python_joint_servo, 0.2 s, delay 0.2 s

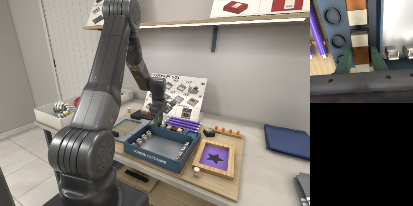R joints -14 44 89 0 46 104, 554 52 864, 0 0 -100, -100 0 0, 36. Torso joints 449. Base. Camera -158 -326 1286, 82 46 -34, 49 -87 0
arm.servo_j([-0.238, 0.771, 1.562, -0.005, 0.805, 1.815])
arm.gripper.move(0.036)
torso.move(0.449)
base.move(0.000, 0.000, 0.000)

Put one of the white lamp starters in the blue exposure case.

arm.servo_j([-0.252, 0.702, 1.560, -0.005, 0.878, 1.811])
arm.gripper.move(0.031)
base.move(0.000, 0.000, -0.001)
